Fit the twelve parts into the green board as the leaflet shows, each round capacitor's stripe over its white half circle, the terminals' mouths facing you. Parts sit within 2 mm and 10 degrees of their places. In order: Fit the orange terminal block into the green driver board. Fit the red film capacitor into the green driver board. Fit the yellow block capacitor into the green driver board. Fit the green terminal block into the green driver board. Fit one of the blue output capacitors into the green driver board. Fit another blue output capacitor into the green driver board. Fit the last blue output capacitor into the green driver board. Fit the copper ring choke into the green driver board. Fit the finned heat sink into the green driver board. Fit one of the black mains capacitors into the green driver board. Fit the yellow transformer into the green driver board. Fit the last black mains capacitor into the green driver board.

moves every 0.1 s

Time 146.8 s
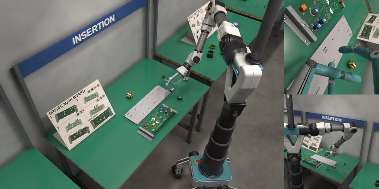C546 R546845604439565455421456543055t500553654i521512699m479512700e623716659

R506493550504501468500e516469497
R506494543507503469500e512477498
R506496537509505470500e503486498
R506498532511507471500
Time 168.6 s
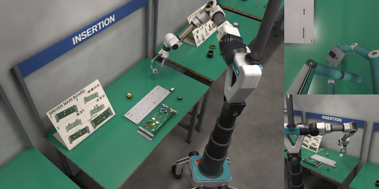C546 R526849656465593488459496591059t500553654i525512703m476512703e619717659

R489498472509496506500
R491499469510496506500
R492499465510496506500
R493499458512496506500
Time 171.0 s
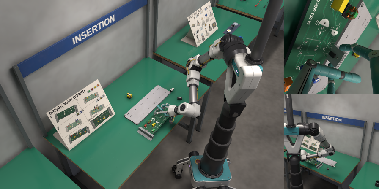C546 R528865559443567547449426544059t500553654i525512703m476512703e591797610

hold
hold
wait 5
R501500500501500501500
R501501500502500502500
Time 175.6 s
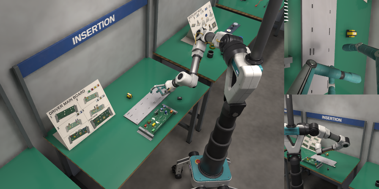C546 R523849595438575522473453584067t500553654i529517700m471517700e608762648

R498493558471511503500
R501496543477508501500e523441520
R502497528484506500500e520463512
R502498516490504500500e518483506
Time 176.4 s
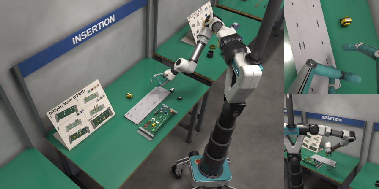C546 R523849610438578505485482597067t500553654i529517700m471517700e622740657

R503498514492504500500e523498501
R504498517490505500500e526496501
R506498520488505499500e530496500
R509499525484507499500e540499498
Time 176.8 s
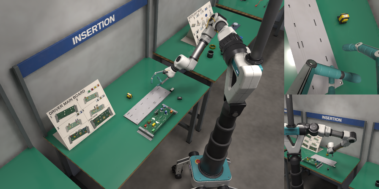C546 R525849615439579499490494599067t500553654i529517700m471517700e629739657

R512499529481509498500e547502496
R515498530480510498500e545500495
R515497527481509498500e539501494
R514497523483508498500e535503493
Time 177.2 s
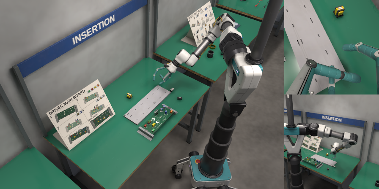C546 R529849623440579487500516599067t500553654i529517700m471517700e643739656

R513497518485507498500e531507492
R513497514487507497500e528508492
R514498512488506497500e524508492
R516499511487506496500e522507492
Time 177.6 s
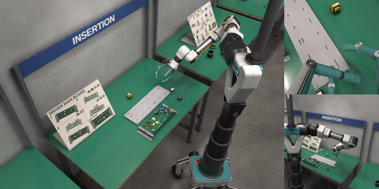C546 R533848628441578480507530595067t500553654i529517700m471517700e652742653

R517500510486506496500e520507492
R520500510485507495500e518504493
R523501510483507494500e517504493
R529503511481508492500e520512489
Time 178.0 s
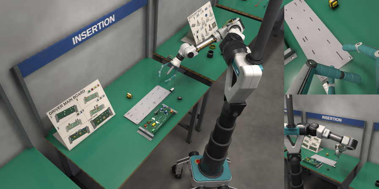C546 R540849632443577471516545588067t500553654i529517700m471517700e660745650

R535506512477509490500e524525482
R545512512472512487500e528542472
R553518511468513484500e526554465
R551527507470512484500e516559464
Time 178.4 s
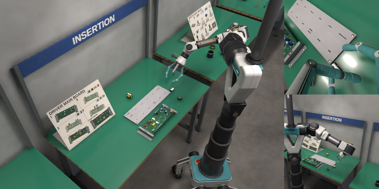C546 R555853636449574456535564568067t500553654i529517700m471517700e669755642

R543533503474509486500e502551472
R525532499483505491500
R511528496
R502518495
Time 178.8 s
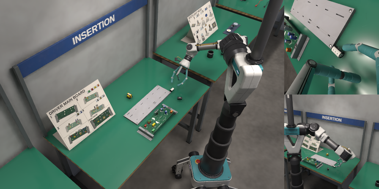C546 R563863635452569445545573552067t500553654i529517700m471517700e670768635

hold
hold
hold
hold
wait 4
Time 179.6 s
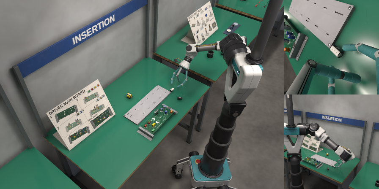C546 R563865635453569445545572552067t500553654i529517700m471517700e668769635

hold
Ri493496500m507496500
hold
R499499499i493496500m507496500
hold
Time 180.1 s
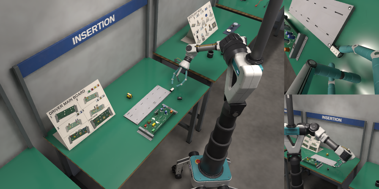C546 R563865635453569445545572552056t500553654i522512700m478512700e668769635

hold
hold
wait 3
R499504497
R497510494501501499500
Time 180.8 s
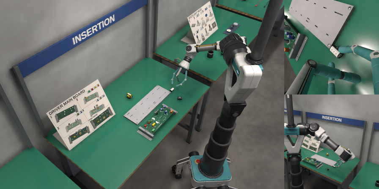C546 R563865635453569445545572553055t500553654i521512700m479512700e668769635

R494517490
R492520488
R492519489
R494515491
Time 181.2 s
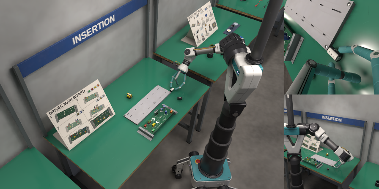C546 R560872632453570446546572552055t500553654i521512700m479512700e666773634

R496509494
hold
hold
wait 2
Ri495497501m505497501
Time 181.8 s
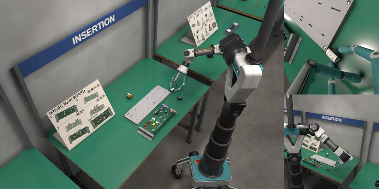C546 R560873631453570446546571553055t500553654i521512700m479512700e665774633

Ri496498502m504498502
Ri496498501m504498501
Ri494497500m506496500
Ri493496499m507496499
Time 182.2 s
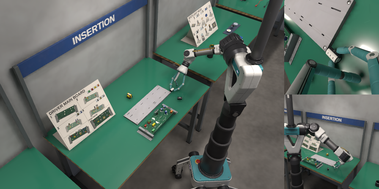C546 R560873631453570446546571553048t500553654i517510701m483510701e665774633

Ri493496499m507496499
Ri492497498m508497498
hold
Ri493499499m508499499
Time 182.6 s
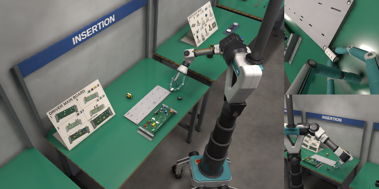C546 R560873631453570446546571553045t500553654i515507702m485506702e665774633

hold
Rm508499498
hold
hold
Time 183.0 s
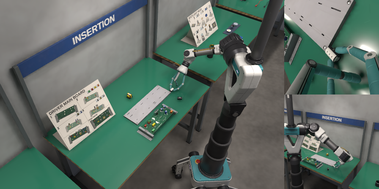C546 R560873631453570446546571553045t500553654i516507702m485506702e665774633

R500490499
R499480498501499501500
R496465491504494505500
R492455481509487511500
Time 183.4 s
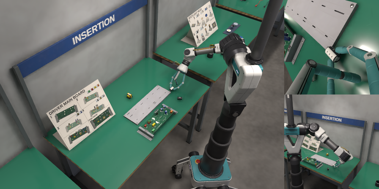C546 R559869631453570446545571554045t500553654i516507702m485506702e666772634

R486455468516477518500
R481461458522469524500
R478471452526464527500
R476479450527462529500
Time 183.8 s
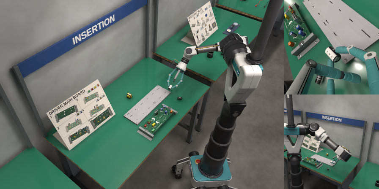C546 R554856620453571448510564577045t500553654i516507702m485506702e670769634

R476487449527461529500
R476492448527461530500e488506503
R476496448528460529500e484506505
R475497448528460529500
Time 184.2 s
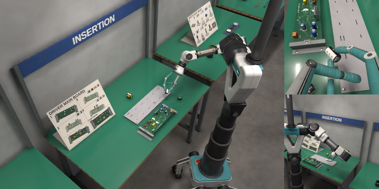C546 R546854604453572449459533585045t500553654i516507702m485506702e668770634

R476498448528460529500
R476498448528460529500
R476498449528460528500
R476498448528460528500
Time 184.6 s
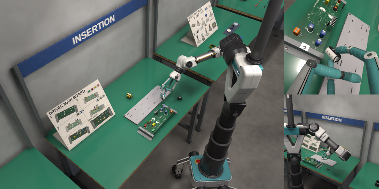C546 R539854588453573451422490561045t500553654i516507702m485506702e660774636

R476498448528460527500
R476498448528460527500
R476499449528460527500
R477499449528460527500
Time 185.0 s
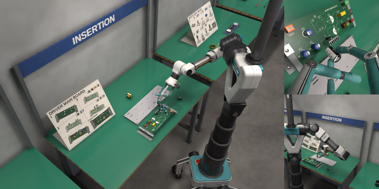C546 R530853573452574453413453514045t500553654i516507702m485506702e649779636

R477500449528459527500
R478503450527460526500
R481511458523466521500
R486519467518474516500
